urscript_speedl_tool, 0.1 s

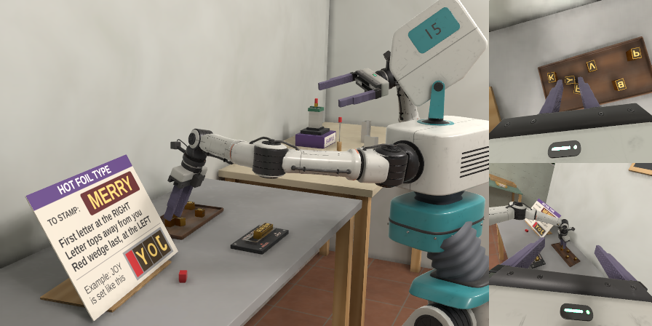R 276 245 1944, -93 22 -30, -35 -26 90, 128. L -212 599 1813, -35 92 15, 49 5 87, 39. Base. Camera 644, 0 23 97, 100 -1 0

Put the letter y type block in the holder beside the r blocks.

speedl(in_tool([0.000, 0.000, 0.000, 0.00, 0.00, 0.00]), a=5) # right
rq_move(0) # right
speedl(in_tool([-0.001, 0.001, 0.025, 0.00, -0.02, 0.01]), a=5) # left
rq_move(177) # left
set_base([0.000, 0.000, 0.00])
